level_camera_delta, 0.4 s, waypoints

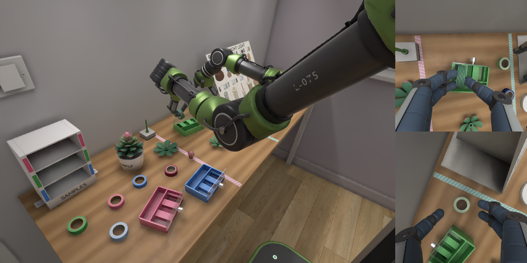R 46 471 927, 4 97 22, 99 0 -16, 62, tips 0 -40 145, 12 38 146, -12 39 146. L -55 452 782, -7 94 33, 76 -17 63, 11, tips 0 13 144, 12 -14 146, -12 -14 146. Base. Camera 1354, 2 58 82, 100 -4 0

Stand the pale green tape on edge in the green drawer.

R498508500500500500499t500500500i500500500m500500500 L500512502500500500489t500491496i500508497m500507497
